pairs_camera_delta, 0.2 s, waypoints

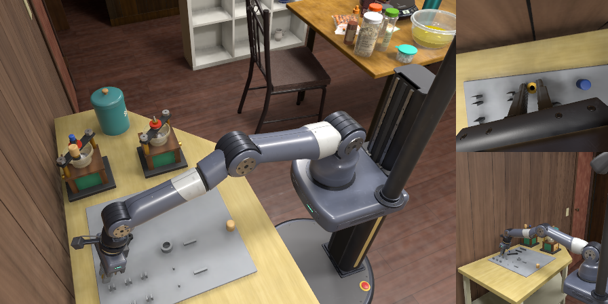R -341 341 1006, -32 79 53, -51 -61 60, 18. Base. Camera 977, -1 -70 -71

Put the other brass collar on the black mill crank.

position x=+0 y=+0 z=+0 grip=-18 | base forward=+0 left=+0 turn_left=+0.0
